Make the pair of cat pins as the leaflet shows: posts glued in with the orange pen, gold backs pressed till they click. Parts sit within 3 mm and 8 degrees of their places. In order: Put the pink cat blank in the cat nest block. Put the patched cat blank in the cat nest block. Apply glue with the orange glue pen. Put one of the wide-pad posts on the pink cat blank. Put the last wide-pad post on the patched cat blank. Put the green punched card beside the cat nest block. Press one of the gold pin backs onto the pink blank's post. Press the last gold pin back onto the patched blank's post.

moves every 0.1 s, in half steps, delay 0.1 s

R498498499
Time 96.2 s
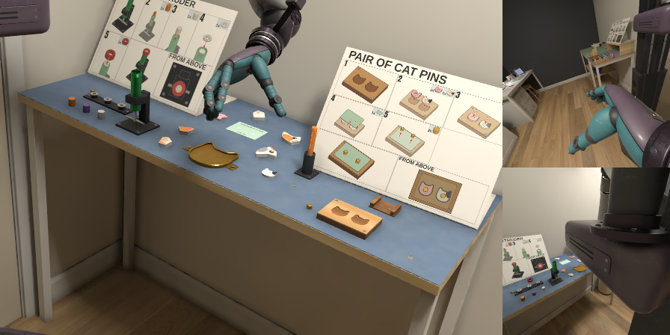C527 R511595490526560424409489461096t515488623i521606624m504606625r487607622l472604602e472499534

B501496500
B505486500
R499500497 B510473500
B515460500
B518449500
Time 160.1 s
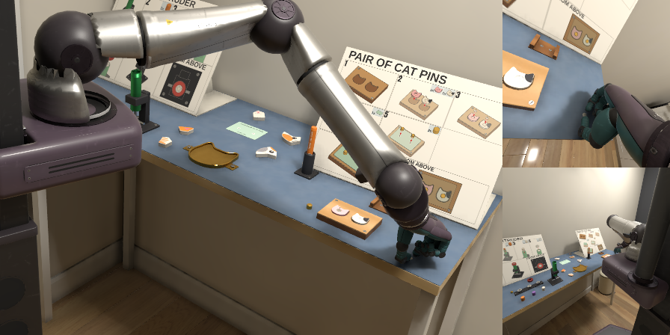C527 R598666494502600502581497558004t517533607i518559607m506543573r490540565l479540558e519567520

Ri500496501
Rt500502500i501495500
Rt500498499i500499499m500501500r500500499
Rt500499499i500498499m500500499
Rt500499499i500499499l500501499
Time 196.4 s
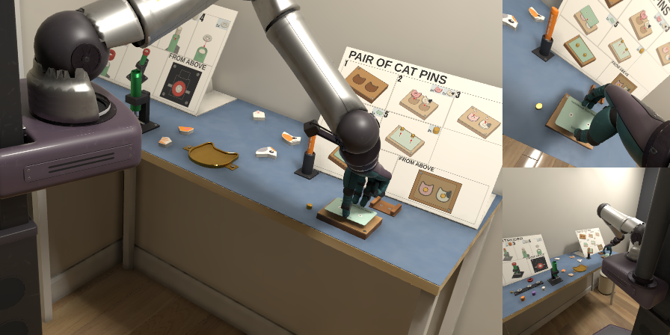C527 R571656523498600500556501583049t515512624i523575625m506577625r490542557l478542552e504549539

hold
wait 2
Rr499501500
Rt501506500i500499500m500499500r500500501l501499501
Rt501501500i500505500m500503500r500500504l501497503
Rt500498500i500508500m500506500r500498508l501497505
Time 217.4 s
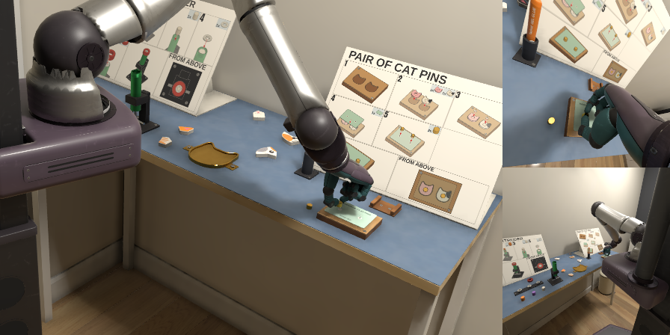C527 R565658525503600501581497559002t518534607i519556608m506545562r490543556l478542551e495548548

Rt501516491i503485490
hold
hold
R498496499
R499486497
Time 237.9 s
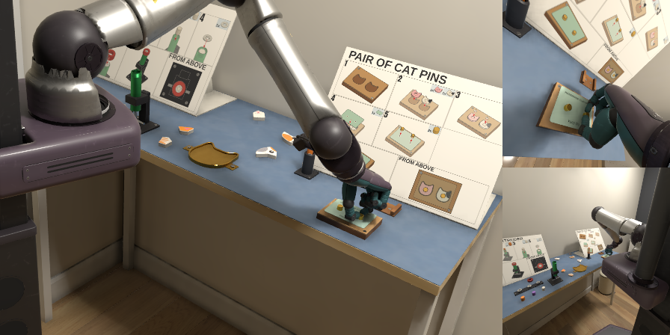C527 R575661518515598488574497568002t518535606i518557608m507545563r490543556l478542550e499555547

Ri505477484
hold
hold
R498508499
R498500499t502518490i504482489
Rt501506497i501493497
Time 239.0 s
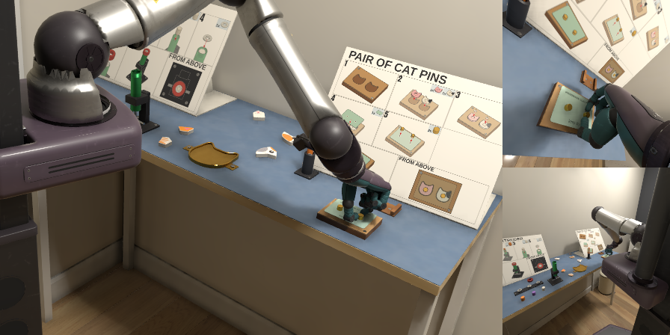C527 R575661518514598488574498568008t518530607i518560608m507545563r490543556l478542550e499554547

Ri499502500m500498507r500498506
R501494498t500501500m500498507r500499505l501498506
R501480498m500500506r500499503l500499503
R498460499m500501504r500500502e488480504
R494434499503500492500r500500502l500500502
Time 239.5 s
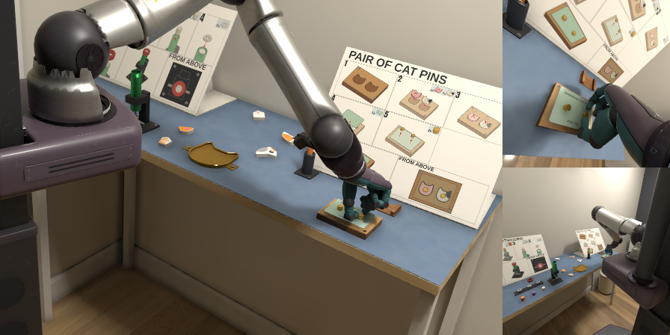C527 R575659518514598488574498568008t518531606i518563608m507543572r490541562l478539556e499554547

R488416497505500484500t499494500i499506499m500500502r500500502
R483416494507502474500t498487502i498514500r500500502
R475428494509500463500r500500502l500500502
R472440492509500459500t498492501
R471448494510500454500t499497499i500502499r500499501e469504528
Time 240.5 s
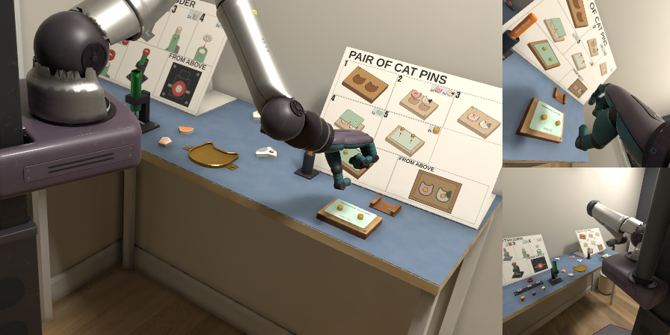C527 R569636517553585497565462566028t515517607i516577607m507543574r490540566l479539560e488547554

R495492497503500492500
hold
hold
hold
hold
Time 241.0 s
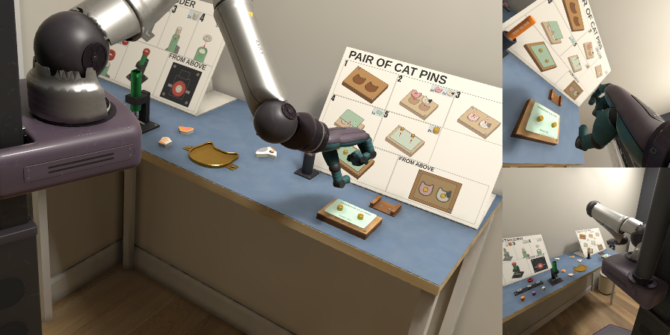C527 R569634516557582498563458565028t515517607i516577607m507543574r490540566l479539560e488547554

hold
hold
hold
hold
hold
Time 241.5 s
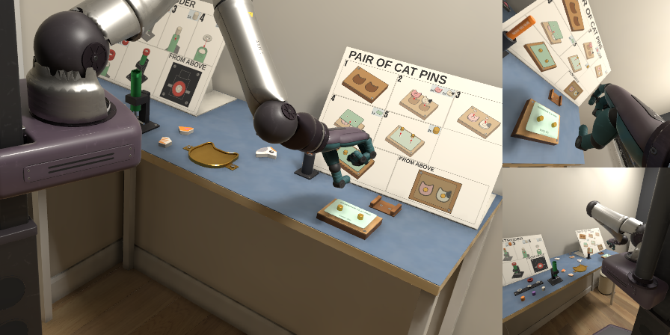C527 R569634516557582498563458565028t515517607i516577607m507543574r490540566l479539560e488547554

hold
hold
hold
hold
hold
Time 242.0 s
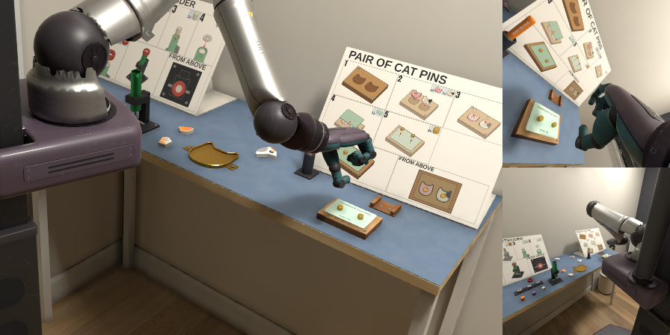C527 R569634516557582498563458565028t515517607i516577607m507543574r490540566l479539560e488547554

done
